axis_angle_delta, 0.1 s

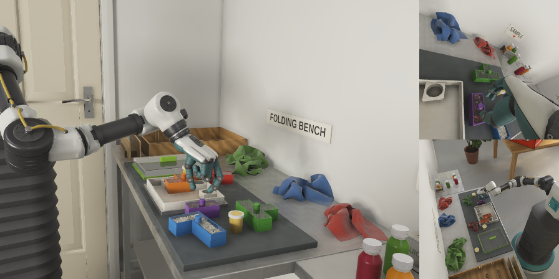R 447 -534 100, 0 0 -100, 69 -72 0, 32, tips 15 23 125, 24 70 125, 7 71 125, -10 41 66, -21 39 60. Base. Camera -13 -1327 421, 51 84 -21, 86 -51 3

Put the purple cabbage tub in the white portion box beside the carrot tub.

position: 0.0 0.0 -0.6; gripper: 2.5; thumb: 0.0 0.6 -0.1; index: 0.0 -0.5 0.0; middle: 0.0 -0.4 0.0; ring: 0.0 0.0 0.0; little: 0.1 0.0 -0.1
base: 0.0 0.0 0.0
